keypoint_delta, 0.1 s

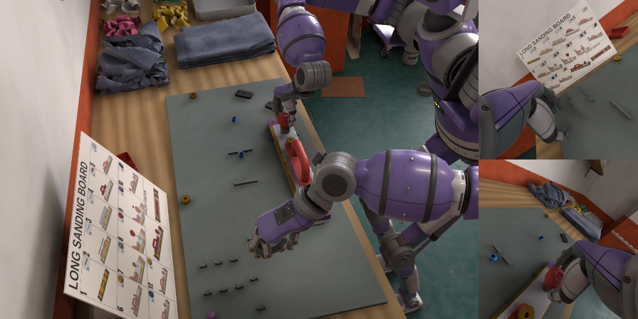R 76 822 1011, -1 100 -1, -46 0 89, 40, tips 14 18 124, 24 72 125, 6 72 125, -10 43 56. L 24 755 520, 0 100 0, 98 0 19, 38, tips 15 -20 124, 24 -73 125, 6 -73 125, -10 -40 66. Base. Camera 915, -5 70 72, 100 7 0

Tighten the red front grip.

R499501499495501515508500489t503513498i499494499m500495499r500500500 L500500500t500500500i500500500m500500500r500500500 B500500500
